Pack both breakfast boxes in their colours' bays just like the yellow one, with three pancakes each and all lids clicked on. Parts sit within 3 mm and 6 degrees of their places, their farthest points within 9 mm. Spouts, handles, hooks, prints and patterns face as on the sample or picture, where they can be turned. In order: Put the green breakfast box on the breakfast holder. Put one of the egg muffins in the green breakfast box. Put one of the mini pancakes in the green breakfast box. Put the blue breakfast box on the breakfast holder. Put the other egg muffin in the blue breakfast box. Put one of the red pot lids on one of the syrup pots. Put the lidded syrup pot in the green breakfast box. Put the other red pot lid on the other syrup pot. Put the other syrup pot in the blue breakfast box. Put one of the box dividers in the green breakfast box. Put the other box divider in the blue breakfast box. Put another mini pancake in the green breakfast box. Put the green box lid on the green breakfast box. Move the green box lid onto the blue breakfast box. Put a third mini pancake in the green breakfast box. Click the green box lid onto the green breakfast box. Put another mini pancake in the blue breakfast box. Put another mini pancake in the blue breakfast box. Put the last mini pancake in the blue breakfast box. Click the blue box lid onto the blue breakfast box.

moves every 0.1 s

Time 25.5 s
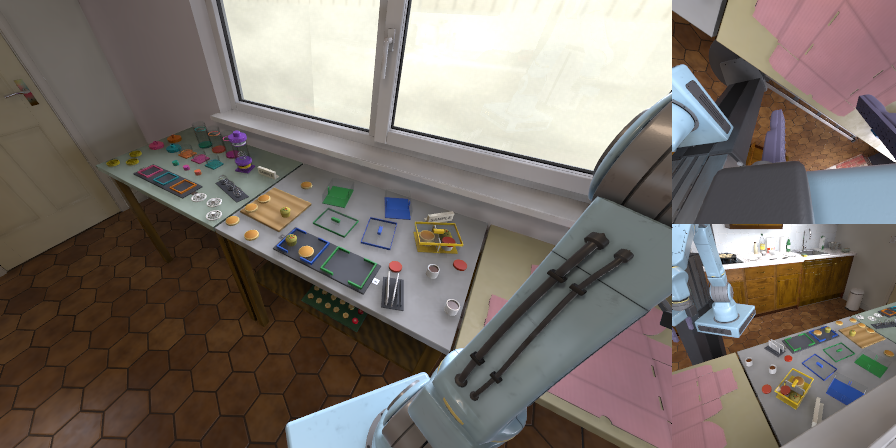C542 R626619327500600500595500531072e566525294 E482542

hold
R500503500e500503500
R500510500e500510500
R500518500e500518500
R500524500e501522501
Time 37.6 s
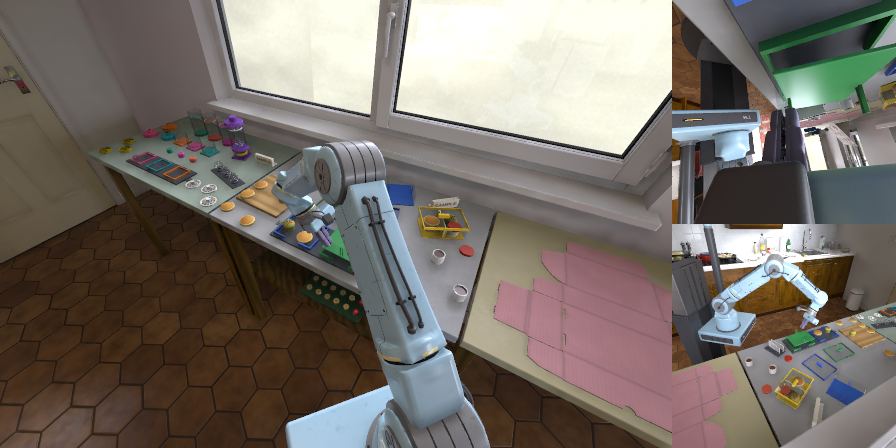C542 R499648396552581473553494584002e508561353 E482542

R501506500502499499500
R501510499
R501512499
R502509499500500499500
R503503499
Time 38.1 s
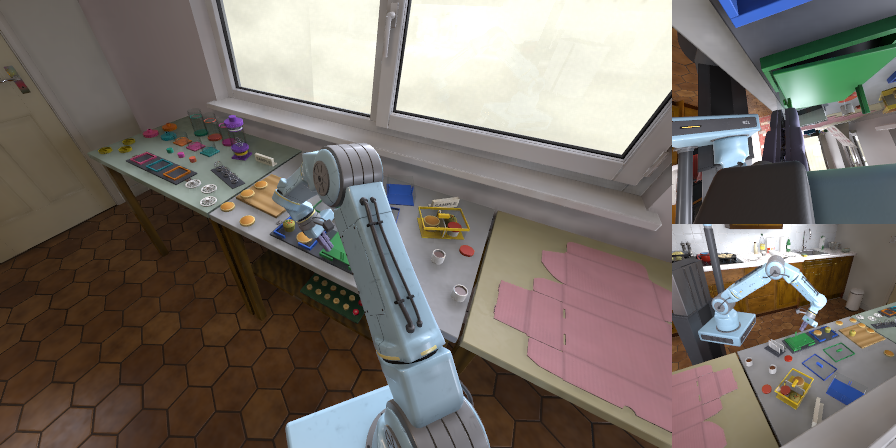C542 R499653395553581475552492585002e508563354 E482542

R501502499499500497500
R500504500498500496500
R499504499498500496500
R499501498499500499500
R499500498497500501500
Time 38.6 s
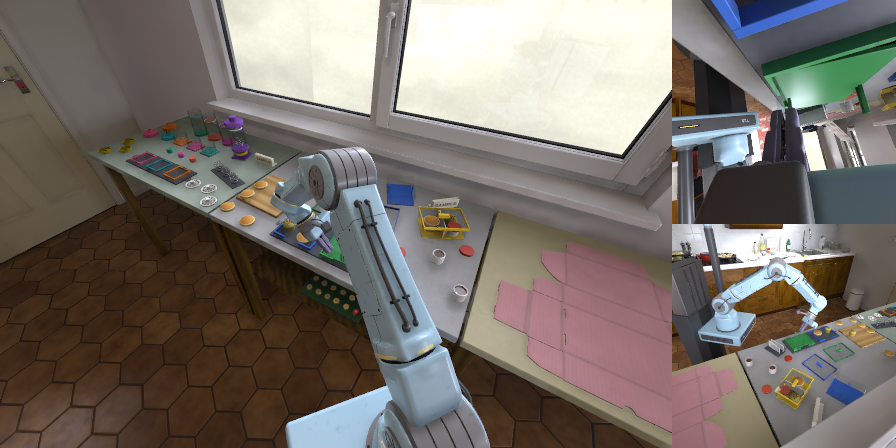C542 R499654395556579474552492585002e506565355 E482542

R500500500495500503500
R501504501
R501506501
R500505500
R500503500
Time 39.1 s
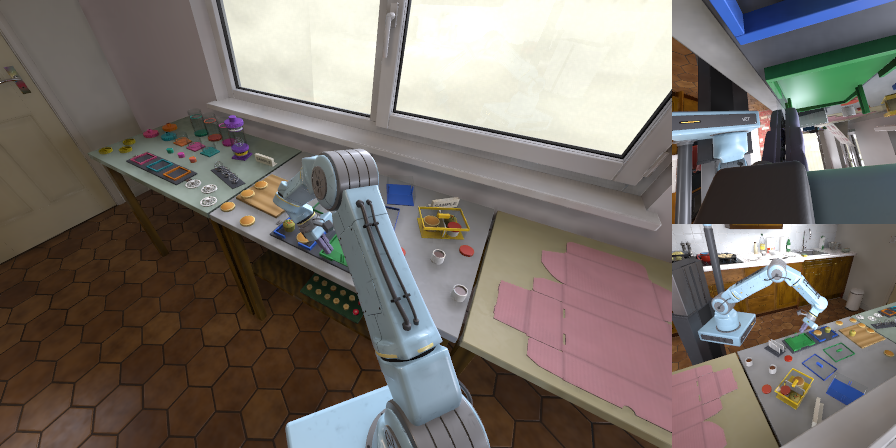C542 R499656395553579470552497585002e506566356 E482542

hold
hold
R500494500
R500485501502500500500
R500482501505500500500
R500486501506500500500
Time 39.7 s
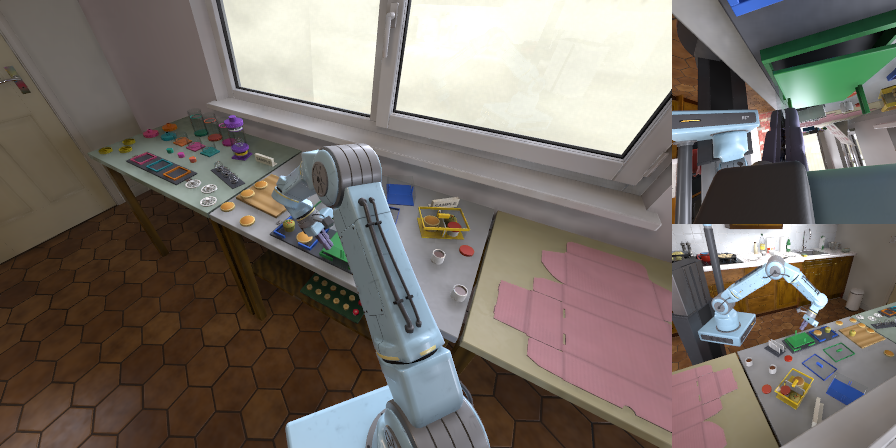C542 R499650395553581474552494585002e507563354 E482542

R500493501
R500496500502500500500
hold
hold
hold
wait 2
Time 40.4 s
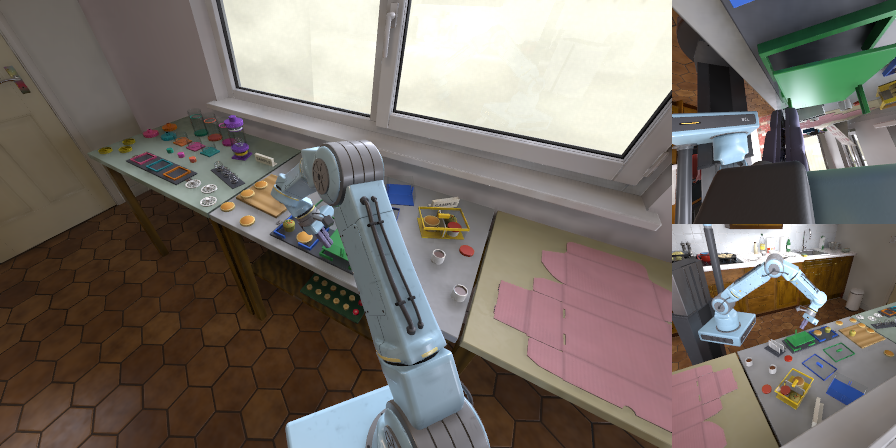C542 R499649395553582476552492585002e508561352 E482542

R500502500
R500504500
R500508500
R500511500
R501508499
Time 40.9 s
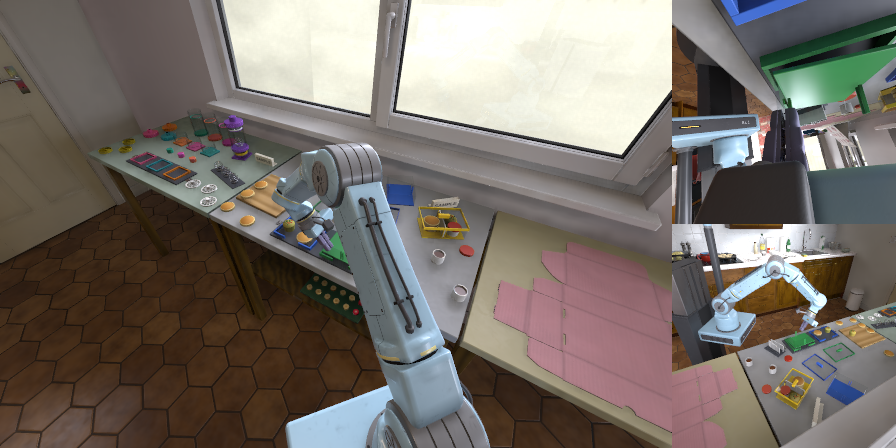C542 R499653395553581476552492585002e507562353 E482542

R502503499500500499500
R502502499498500497500
R500504500497500496500
R499504499
R498501498499500499500
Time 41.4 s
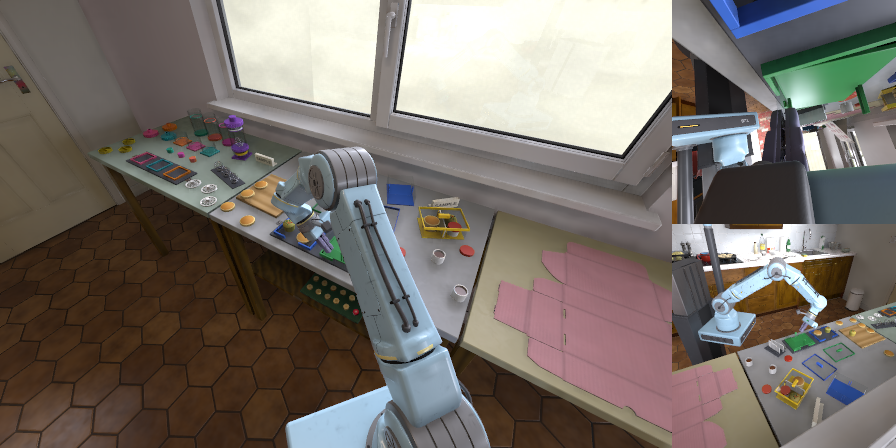C542 R499654395555579474552492585002e506565354 E482542

R499500498497500501500
R500501500495500503500
R500504501
R500506501
R500505500
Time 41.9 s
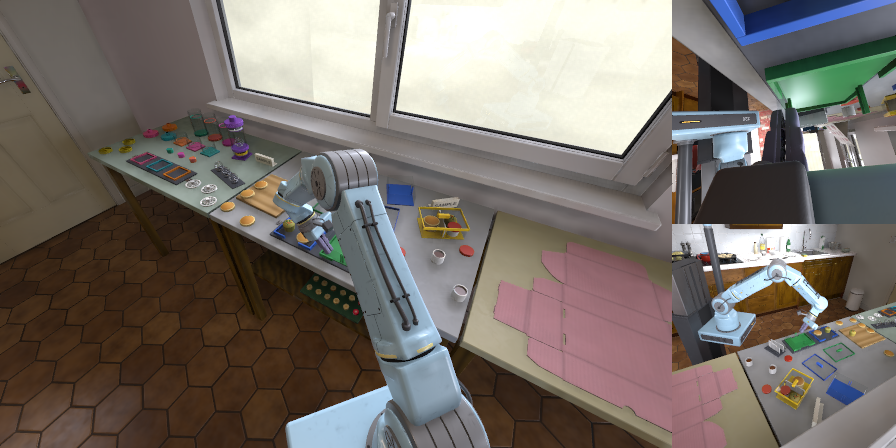C542 R499656395553579470552498585002e506567356 E482542

R501503500
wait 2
R500494500
R500485501502500500500
R500482501505500500500
R500487500506500500500
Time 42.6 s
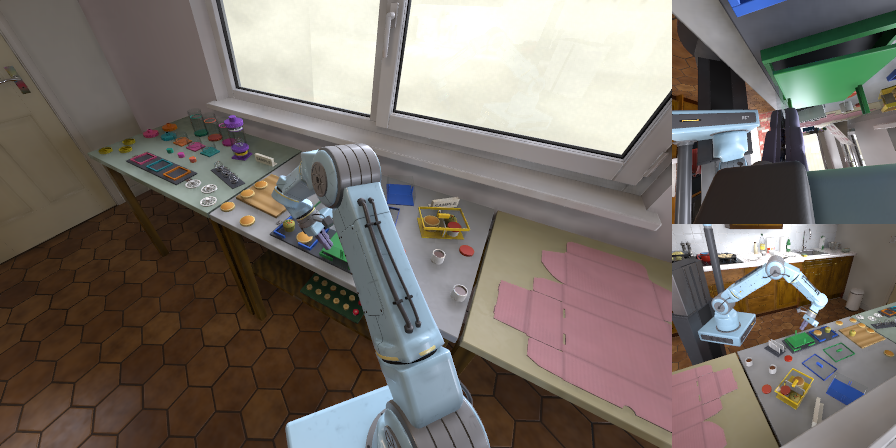C542 R499650395553581474552494585002e507563354 E482542

R500493501
R500496501
R500499501501500499500
hold
hold
